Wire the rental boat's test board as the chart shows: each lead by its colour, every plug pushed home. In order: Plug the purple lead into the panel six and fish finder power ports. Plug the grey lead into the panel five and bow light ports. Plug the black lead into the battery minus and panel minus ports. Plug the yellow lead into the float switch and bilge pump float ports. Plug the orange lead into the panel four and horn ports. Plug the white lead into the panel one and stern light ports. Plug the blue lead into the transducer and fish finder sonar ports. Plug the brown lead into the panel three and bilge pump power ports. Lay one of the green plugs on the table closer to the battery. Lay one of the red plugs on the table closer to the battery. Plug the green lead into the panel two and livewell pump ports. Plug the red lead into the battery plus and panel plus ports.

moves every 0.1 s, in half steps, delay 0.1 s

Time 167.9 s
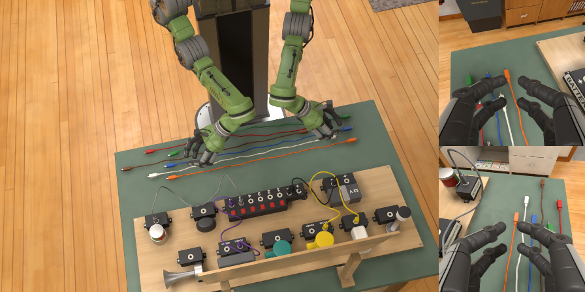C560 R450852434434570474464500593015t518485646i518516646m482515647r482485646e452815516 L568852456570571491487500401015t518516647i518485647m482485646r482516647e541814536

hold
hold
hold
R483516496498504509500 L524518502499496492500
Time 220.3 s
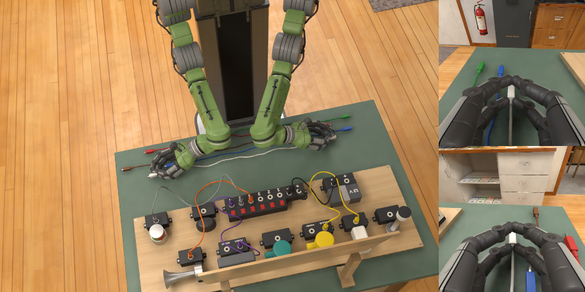C560 R418866432414543473470500596000t518496646i518505646m482509646r482493646e448825521 L565866459589543516518500402000t518506647i518494648m482490648r482508647e534818519

R512442505508482481500 L487442502497516521500t500466474i500547458m500549459r500452459
R510450503506484484500 L490452499499514517500t500467475i500546459m500547460r500454460
R508462499503488487500 L494464498500512513500
R506480500504494493500 L497482497499506507500
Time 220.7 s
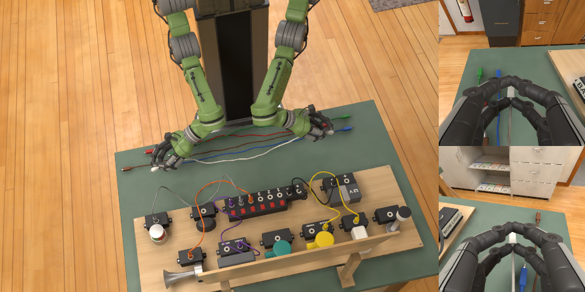C560 R420855433424556466459500591000t518496645i518505646m482509646r482493646e445821527 L562855458583556504505500400000t518504645i518495647m482491647r482506647e537814528

L500494500t500468477
R499500502500500500500
hold
R500498503
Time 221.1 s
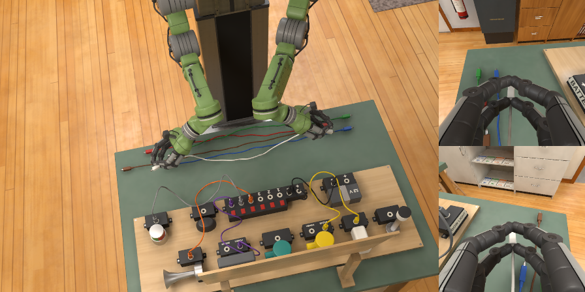C560 R421852432427559465456500590000t518496645i518505646m482509646r482493646e445820528 L562853458581559502502500400000t518503645i518495647m482491647r482506647e537814529

hold
hold
hold
R511484499498502496500 L508484499497498503500
R523468498498506490500 L520468498495496506500
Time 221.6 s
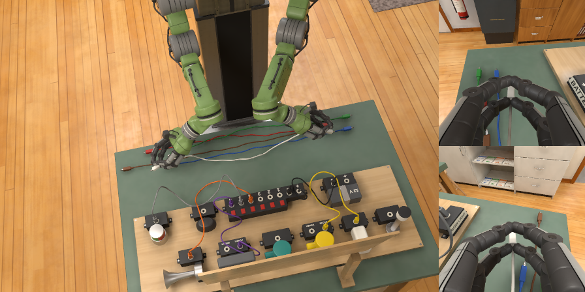C560 R421852432427559465456500590000t518496645i518505646m482509646r482493646e445820528 L562852458581559502503500400000t518503645i518495647m482491647r482506647e537814529

R539452494496510486500 L532452493492492512500
R552442489496514480500 L543440487489486517500
R564434478495518475500 L555434476486484520500
R571434469495520472500 L561434468483482523500
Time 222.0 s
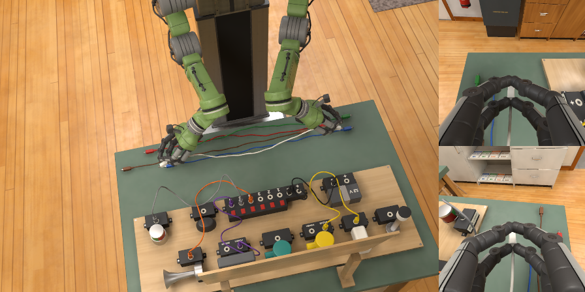C560 R431842430432566468464508593000t518496645i518505646m482508646r482493646e447816522 L569842455574567503511493401000t518503645i518495647m482491647r482506647e539811528

R575438461493522471500 L565438461481480523500
R579446457493522471500 L566446454481480523500
R580454450493522468500 L564454447482480524500
R581462445492522467500 L564462444481480526500
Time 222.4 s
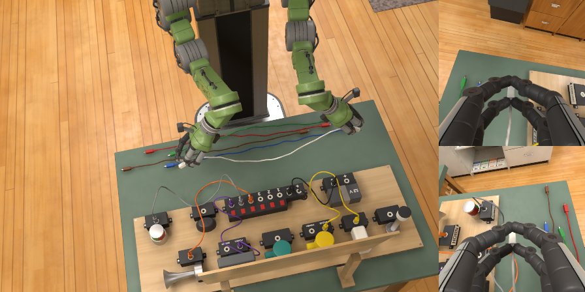C560 R448830421443578475483518597000t518496645i518505646m482508646r482493646e454807506 L583830446561579504527484405000t518503645i518495647m482491647r482506647e543805519

R581472443492522467500 L562472440478480526500
R581480443493524465500 L559480437478480526500
R582486441491524464500 L555486436478478529500
R582490441490524462500 L550492438477478530500
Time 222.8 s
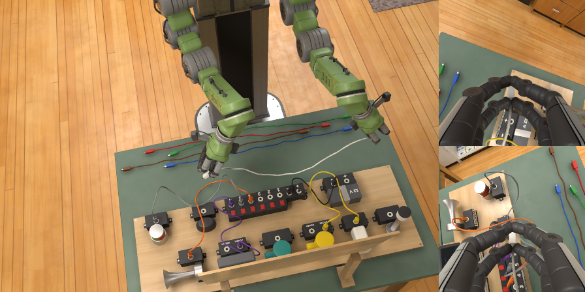C560 R466825408460589480506525597000t518496645i518505646m482508646r482493646e462799489 L596825432543590500546478414000t518503645i518495647m482491647r482506647e551800503

R585496447488526461500 L546496440475476529500
R586500452488528458500 L541498443474474530500
R586502461488528456500 L532500451471474533500
R586504471489530454500 L522502459470472535500
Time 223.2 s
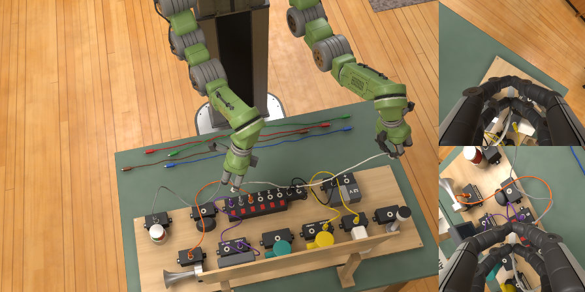C560 R486824397482596479532526591000t518496645i518505646m482508646r482493646e468796475 L606825419523597490566477429000t518503645i518495647m482491647r482506647e563795491

R582506484488532453500 L512506471472472536500
R577508493488532453500 L503508479472472536500
R572512501488532453500 L492510488472470536500
R564512508488530456500 L484510494472470536500
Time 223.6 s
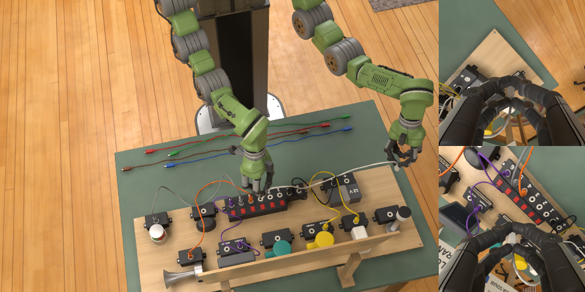C560 R505826393508596473560517578000t518496645i518505646m482508646r482493646e471803471 L608826411501596473585485449000t518503645i518495647m482491647r482506647e573798489

R554512514488528458500 L477512499474474533500
R541512517490526462500 L473510504478478529500
R530510518494516474500 L474508506484484518500
R524506515496508486500 L476506506491492511500
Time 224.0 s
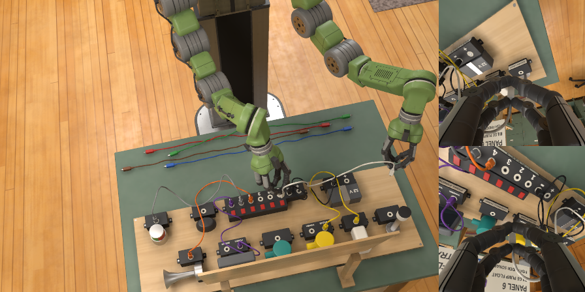C560 R517828395527589463577503564000t518496645i518505646m482508646r482493646e471814475 L604828411487589456594498467000t518503645i518495647m482491647r482506647e575807495

R513504509498504493500 L483502504
hold
hold
R496498502
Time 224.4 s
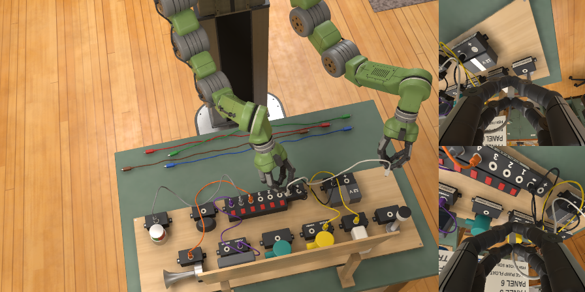C560 R519829396530587461579500562000t518496645i518505646m482508646r482493646e471816478 L601829411485587453595500469000t518503645i518495647m482491647r482506647e573811498

hold
hold
R496498502
R493498502 L496498502
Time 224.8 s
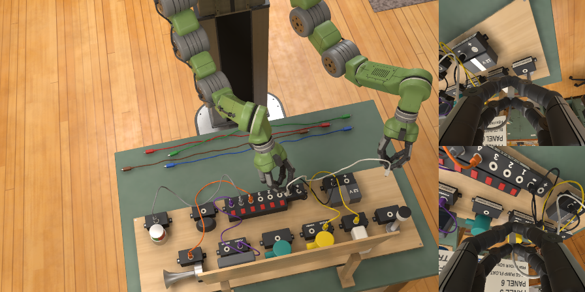C560 R519829396530587461579500562000t518496645i518505646m482508646r482493646e471816478 L601829411485587453595500469000t518503645i518495647m482491647r482506647e573811498

hold
hold
R499498502
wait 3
R495498512500498500500 L500498484503494500500
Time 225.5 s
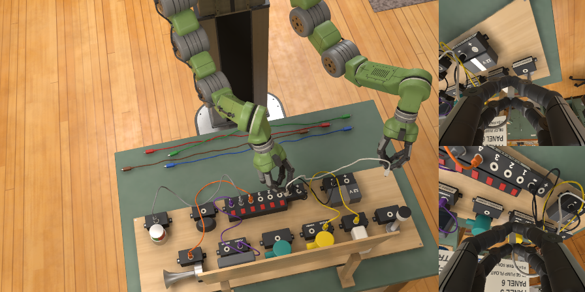C560 R519829396530587461579500562000t518496645i518505646m482508646r482493646e471816478 L601829411485587453595500469000t518503645i518495647m482491647r482506647e573811498

R493500523502498501500 L503498463503486500500
R491506529 L503502450506480500500
R490514531503498503500 L504508446508476499500
R490522531 L504514446508472499500
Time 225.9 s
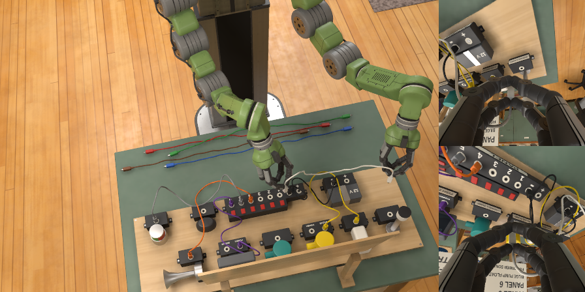C560 R518829400530587462578500562000t518496645i518505646m482508646r482493646e470818480 L602829404489588455597501477000t518503645i518495647m482491647r482506647e574808492

R492528528503498503500 L503520450507470498500
R493534523505498504500 L498526459507470498500
R494538519 L498530469508470497500
R495540515503498503500 L498534477508470497500
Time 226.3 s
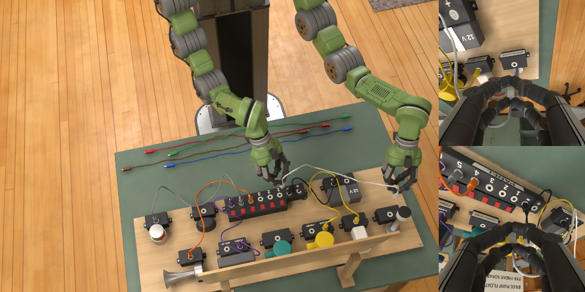C560 R517835405529589465577500564000t518496645i518505646m482508646r482493646e468822485 L603834393498591459600502498000t518503645i518495647m482491647r482506647e573802484

R495538512 L496534486507474498500
R496536507502498501500 L495534493506482500500
R498530506 L495528496503490500500
R497518503 L497516500
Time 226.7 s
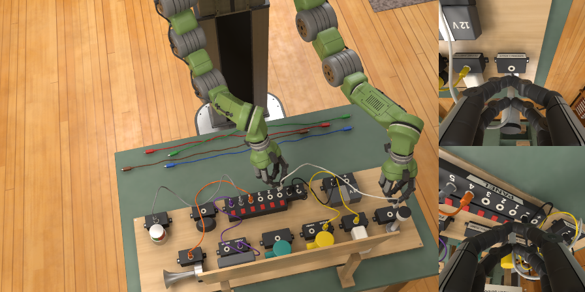C560 R516844408528590467576501565000t518496645i518505646m482508646r482493646e467825488 L603842389505594465599500516000t518503645i518495647m482491647r482506647e570801480

hold
hold
L499498502
R499498502
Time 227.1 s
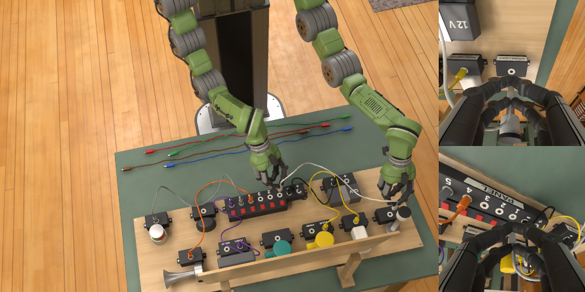C560 R516847408528590467576501565000t518496645i518505646m482508646r482493646e466826489 L603844389506594466598500518000t518503645i518495647m482491647r482506647e570801480

hold
hold
R500498503
hold
R499498502
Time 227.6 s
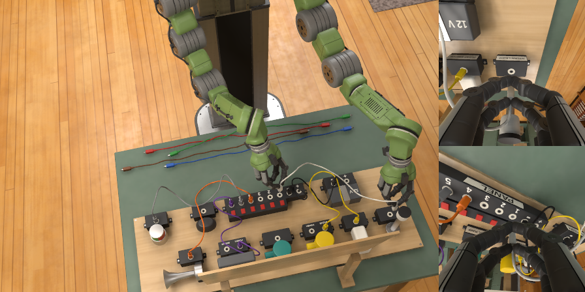C560 R516847408528590467576501565000t518496645i518505646m482508646r482493646e466826489 L603844389506594466598500518000t518503645i518495647m482491647r482506647e570801480

hold
hold
R499516502501500498500 L497520503
R497532503 L496542505
R497534503 L497544503498500499500
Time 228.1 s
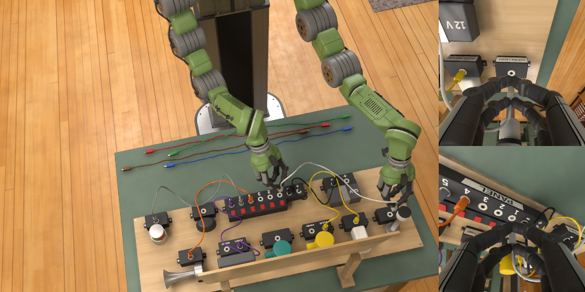C560 R516849408528590467576500565000t518496645i518505646m482508646r482493646e466826489 L603848389506594466598500518000t518503645i518495647m482491647r482506647e570802480

R499526502500500500500 L497530503
R499522502 L497520503
R497518503 L497518503
R497518503 L499518502
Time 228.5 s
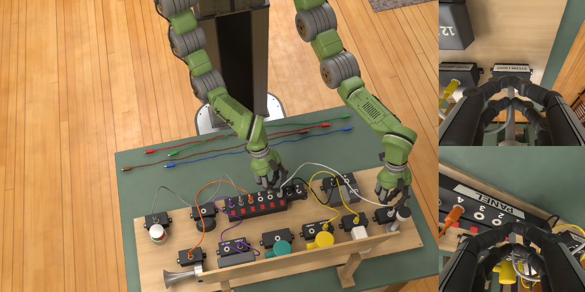C560 R516855408528590468576500565000t518496645i518505646m482508646r482493646e465828491 L603854389506594465598500518000t518503645i518495647m482491647r482506647e569805482

R499524502 L497522503
R499528502 L499528502
R499532502 L499532502
L499532502
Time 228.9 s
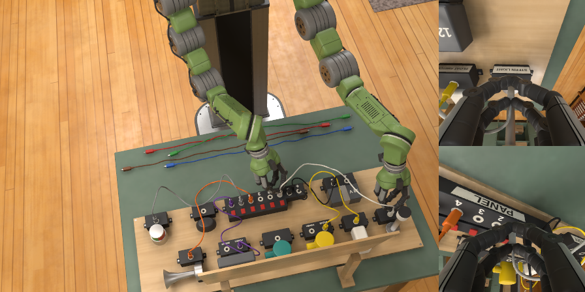C560 R516857408529589466576500565000t518496645i518505646m482508646r482493646e464829492 L603855389507593464598500518000t518503645i518495647m482491647r482506647e569806482

L499526502
R500512500 L499512502m500547461
R500504500 L499504502
hold
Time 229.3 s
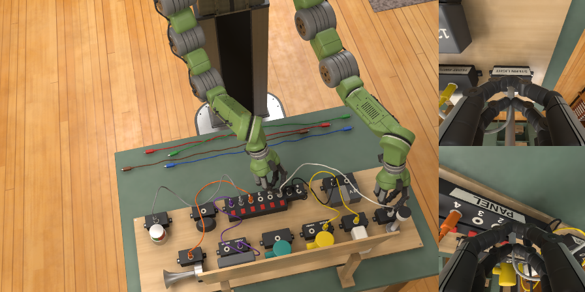C560 R516857408529590466576500565000t518496645i518505646m482508646r482493646e464830492 L603856389507593464598500518000t518503645i518495647m482491647r482506647e569806482

R499504502
R499504502 L497504503
hold
Ri500456464m500455464r500545463 Lt500469477i500546460r500454461
Rt500523485i500466476m500464476r500536475 Lt500477485i500536473m500537473r500464473
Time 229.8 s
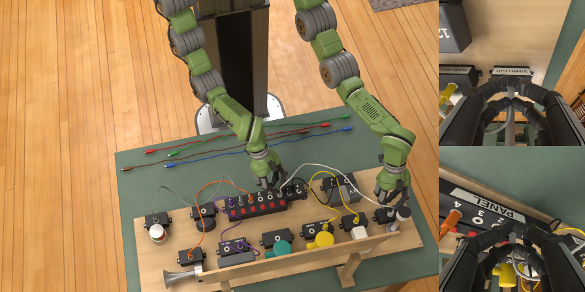C560 R516857408528590467576500565000t518496645i518505646m482508646r482493646e464829492 L603856389507593465598500518000t518504645i518495647m482491647r482506647e569806482

Rt500504496i500489493m500487492r500513492 Lt500496496i500512491m500514491r500487491
Rt500490501i500508501m500505500r500494500 Lt500510501i500492499m500496499r500507499
Rt500489501i500510501m500508500r500491500 Lt500511501i500490500m500493500r500510500
Rm500508501r500490501 Lm500491501r500511501
Rm500507501 Lm500492501
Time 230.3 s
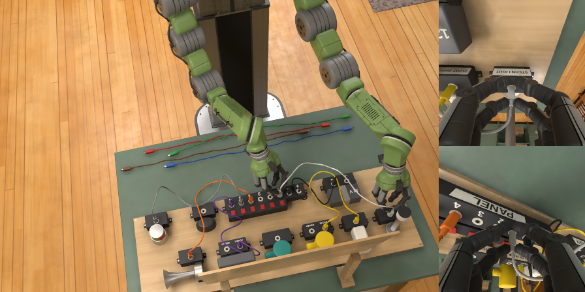C560 R516858408528590467576500565009t518487646i518512646m482513646r482488646e464829492 L603857389506593465598500518009t518513646i518489646m482488646r482513646e569806482

Rm500502501r500498501 Lm500497500r500502500
R497494503m500499500 L499494504m500501500r500499500
R492488509r500501500 L497488513
R486478517 L496476520
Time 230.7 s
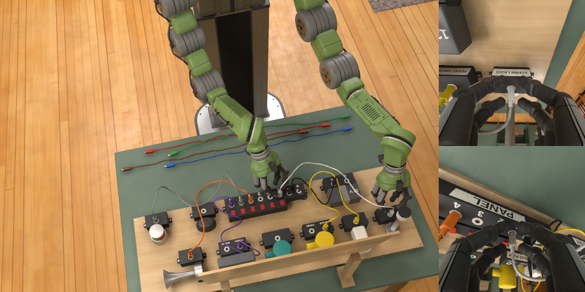C560 R516857408528590468576500565015t518485647i518515647m482517647r482484647e464829492 L603857389506594465598500518014t518516647i518485646m482484646r482517646e569806482

R481460523500498503500 L494458529501502498500
R475444526502494507500 L491442535507508495500
R476438522506484521500 L494438532516524487500
R480440514510474532500 L499440523525538480500
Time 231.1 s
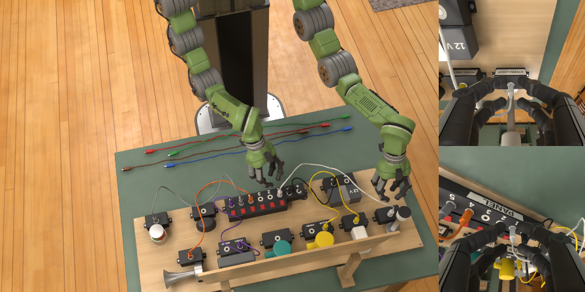C560 R511848413525592469574502567015t518485647i518515647m482516646r482484647e464829493 L602847396508594468599497513015t518516647i518485646m482485646r482516646e568808485

R481440510511470536500 L499440520529544475500
R474442509513470537500e522414474 L495442525531546476500e494470482
R457444513512470539500 L486444535531546476500
R436448519510470538500 L475448547531546473500
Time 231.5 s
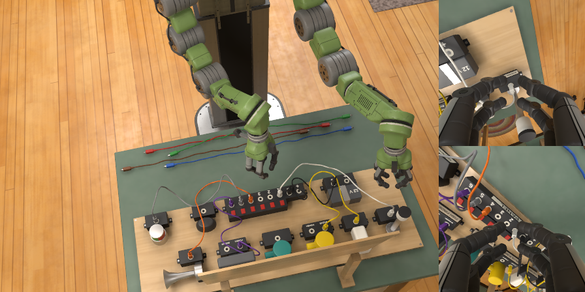C560 R506836415506598480555514582015t518485647i518515647m482516646r482484647e469815487 L602835401516597483596480479015t518516647i518485646m482485646r482516646e567801481

R414460524511470536500 L462464563529544475500
R396470527510472535500 L456470573528542477500
R386484529510474532500 L450484581528538479500
R385494530508476531500 L447494584527534481500
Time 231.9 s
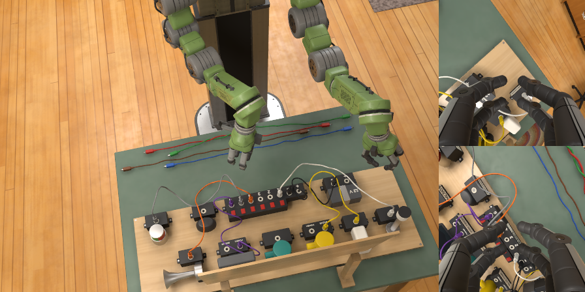C560 R487828420485598485532519593015t518485647i518515647m482516646r482484647e465801491 L595828415530595494579472446015t518516647i518485646m482485646r482516646e559800485

R386504532508478531500 L446504588524532481500
R389512534509478529500 L445512592524534481500
R398522539509478529500e472536542 L442524595526534482500
R410530544508478531500e476554543 L442534598527534481500
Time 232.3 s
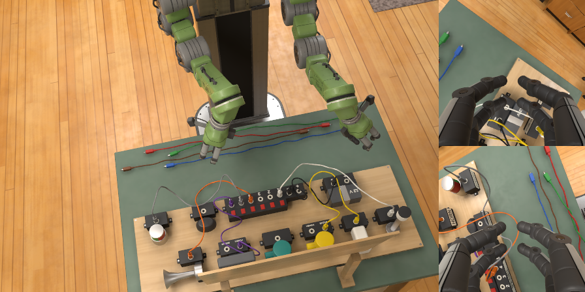C560 R462829427468594487512518598015t518485647i518515647m482516646r482484647e457798501 L584829434543590500558473424015t518516647i518485646m482485646r482516646e549805501

R426542547508476531500 L444544597525534480500e467506606
R444550550508476531500 L446552594525534480500e476506605
R464564551510476532500e490526533 L452564590527534481500e486528596
R480574548510476535500e492512528 L457574584527536481500e494538587
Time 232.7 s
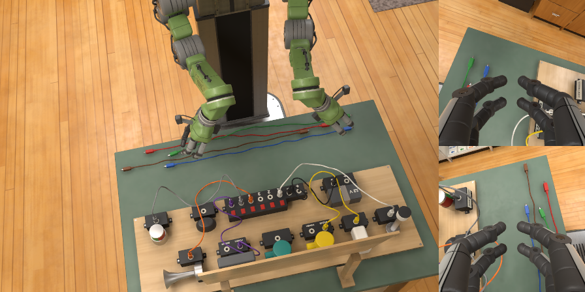C560 R448839437451586484491513599015t518485647i518515647m482516646r482484647e451809512 L572839454556583502533480408015t518516647i518485646m482485646r482516646e542808524

R495572540507474532500e491500529 L465574565525536480500e500528574
R501572533505474528500e489498528 L474574549525534480500e504522556
R503560521505480522500 L484560528521528484500e505516534
R501542511503486515500 L491542513513520490500
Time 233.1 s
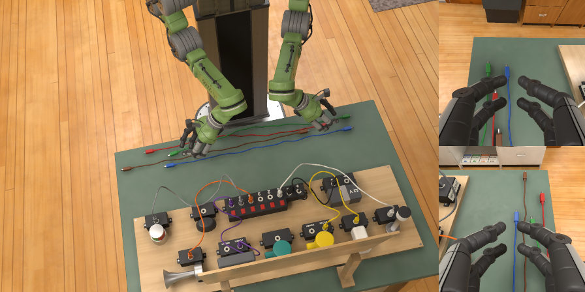C560 R446854444436574480472502596015t518485647i518515647m482516646r482484647e448811523 L566854467568573500506495400015t518516647i518485646m482485646r482516646e542815540

R500520506502492507500 L496522505507512495500
L499506502
hold
R500500503500500500500
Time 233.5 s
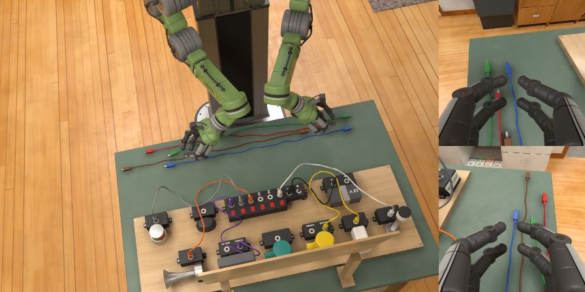C560 R446858444433571477467500595015t518485647i518515647m482516646r482484647e447813524 L565858467571571498498500400015t518516647i518485646m482485646r482516646e542817542

hold
R500498500
R500498500 L502500501
hold
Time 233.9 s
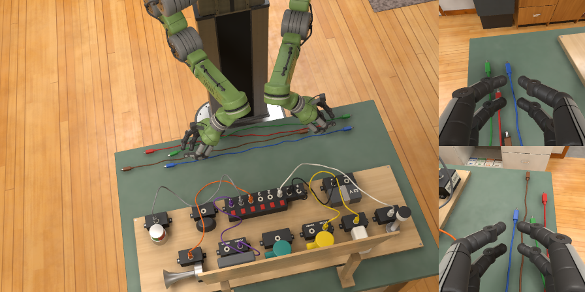C560 R446858444433571477467499595015t518485647i518515647m482516646r482484647e447813524 L565858467571571498498499400015t518516647i518485646m482485646r482516646e542817542

hold
hold
R477508496497508510500 L523510504501498490500
R455520491496516520500 L546520505501496480500
R451526490496520526500 L553526503501494474500
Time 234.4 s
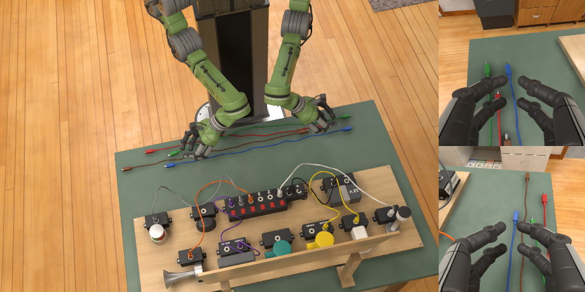C560 R444859444431569478470499595015t518485647i518515647m482516646r482484647e448814523 L567859468572569499499500400015t518516647i518485646m482485646r482516646e542818542

R455528488494522529500 L550528503501494472500
R464532490492522530500 L543532502500496469500
R471532494494520529500 L531532503499496470500
R483526499495518522500 L517526504500496476500
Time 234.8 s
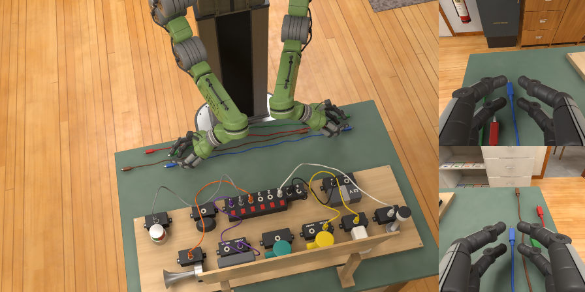C560 R434865442415552489486498599015t518485647i518515647m482516646r482484647e452817516 L578865468585553503503501400015t518516647i518485646m482485646r482516646e542822541

R492518501495512515500 L507518504500496482500
R497512500498506509500 L503512503
R499510502 L500510503
hold
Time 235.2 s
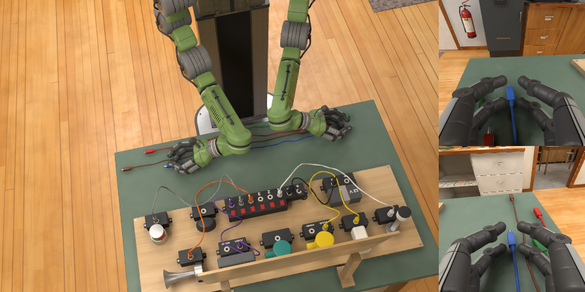C560 R431869441409540496496500600015t518485647i518515647m482516646r482484647e455819509 L581869468591540506506500400015t518516647i518485646m482485646r482516646e541825537

hold
hold
Rt500503500i500497500m500498500r500503500 Lt500497500i500502500m500502500r500497500
Rt500505500i500495500m500496500r500505500 Lt500495500i500504500m500505500r500495500
Rt500505500i500495500
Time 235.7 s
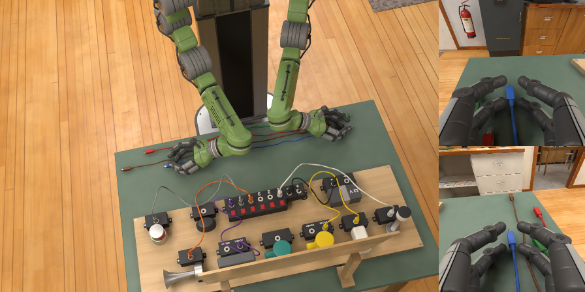C560 R431869441409540496496500600014t518485647i518515647m482515646r482485646e455820509 L581870468591540505506500400014t518515647i518485646m482485646r482516647e541825537

Rt500505500i500495500m500495500r500505500 Lt500495500i500505500m500506500r500494500
Rt500505500i500495500m500495500r500505500 Lt500495500i500505500m500506500r500495500
Rt500505500i500495500m500494500r500505500 Lt500495500m500507499r500495500
Rt500505500i500494500m500494500r500505500 Lt500495500i500505500m500502499r500499499
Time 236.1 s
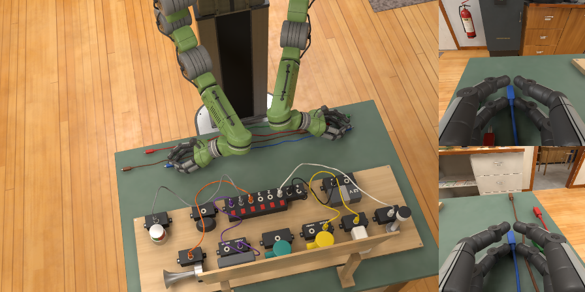C560 R431869442409541496496500600002t518492647i518509647m482513647r482490647e455820509 L581870469591541506506500400002t518509647i518491646m482487648r482511647e541825537

Rt500505500i500494500m500493499r500505500 Lt500497499i500504498m500508497r500493497
Rt500506499i500493499m500497498r500501499 Lt500487492i500520489m500524488r500478488
Rt500506498i500491496m500489496r500508497 Lt500483489i500526484m500530483r500472484
Rt500517490i500474485m500473486r500524487 L500502500t500489494i500516492m500520491r500483492
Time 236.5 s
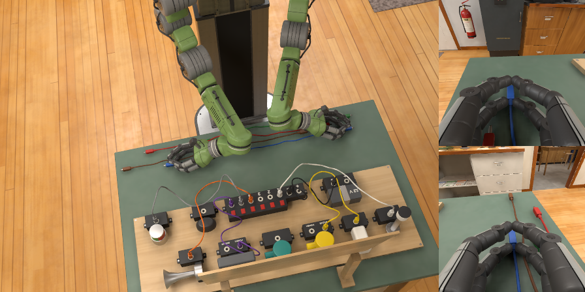C560 R432869441409541496496500600000t518495648i518507649m482512648r482493648e455820509 L581870469591541506506500400000t518505646i518494646m482489647r482507646e541825537

R502494501t500528481i500459470m500458472r500539473 L497494500t500487493i500520489m500524488r500480489
R504484501498498499500t500535473i500452457m500450460r500546460 L494484500499502502500t500486493i500521489m500524488r500479489
R509464502501488493500t500534474 L493466499501508508500i500522488m500525487r500477488
R510450506503476484500 L489450501500512516500t500485492i500524487m500526486r500476487
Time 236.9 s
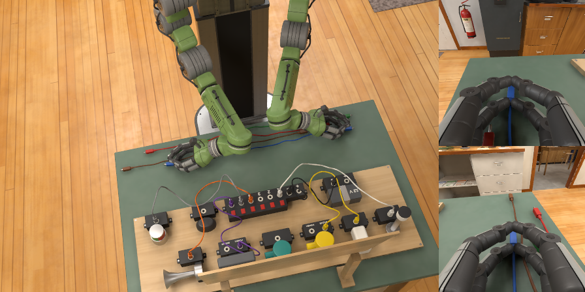C560 R432868441409541496495500600000t518497646i518506648m482509647r482494647e455819509 L580868468591541505506500400000t518504645i518494645m482491646r482506645e541825538

R512442510504470480500t500533475 L487442502499516520500t500484491i500525486m500527485r500474486
R512442508504470480500 L486442501500518521500t500483490i500525485m500528484r500473484
R510450503503472484500 L490452499501516517500t500482490i500526484m500529483r500472483
R507464501503478487500e479496537 L493464496501512514500t500481489i500527483m500530482r500471482
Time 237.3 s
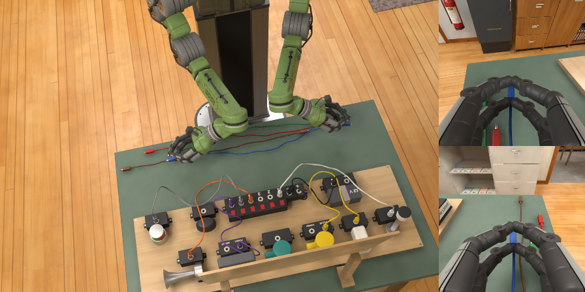C560 R435857442418553479475499597000t518498646i518506648m482509647r482494647e449815522 L578857468584553495494500400000t518505645i518495645m482491646r482507646e543820545

R504482501501488493500e489504519 L497480497t500480489i500528482m500531481r500470481
R500494500e498502506 Lt500480488i500530481m500533480r500469480
R500498500500500500500e500500500 L500500500500500500500t500479487i500531480m500534479r500468479
Re501500498 L499500502t500478487i500532479m500534478r500467478
